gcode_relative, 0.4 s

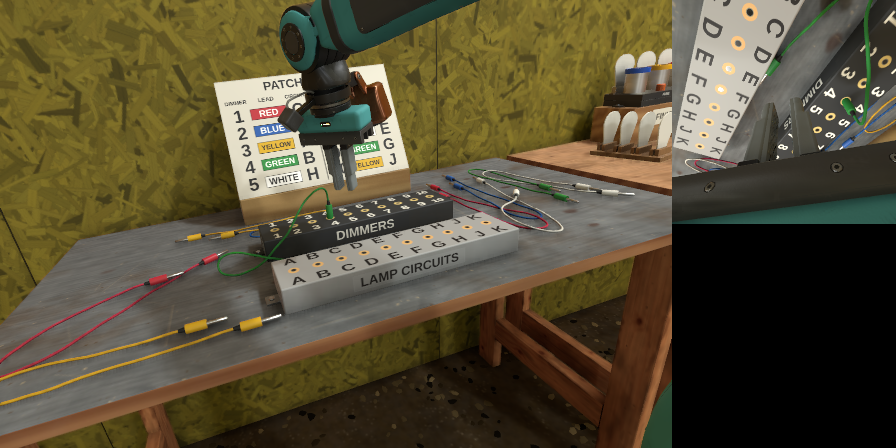R 517 38 150, 7 -14 -99, 88 48 -1, 14. Camera 4 355 312, 81 -46 -36, -53 -84 -11

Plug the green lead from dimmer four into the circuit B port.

G91 G1 X3.1 Y7.3 Z-48.8 A-6.4 B-2.4 C-27.8 S14.0
